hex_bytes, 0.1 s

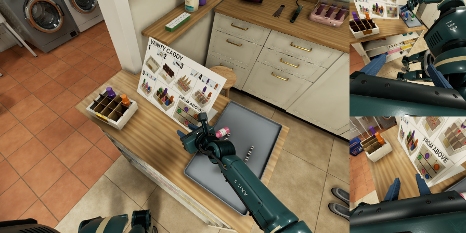R 35 561 294, -42 63 65, 84 0 54, 42. L -606 359 34, 80 59 12, 24 -13 -96, 110. Base. Camera 1542, -1 84 54, 100 1 0

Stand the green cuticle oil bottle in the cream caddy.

73C8757317D48018239EE800800800800800800000800800800
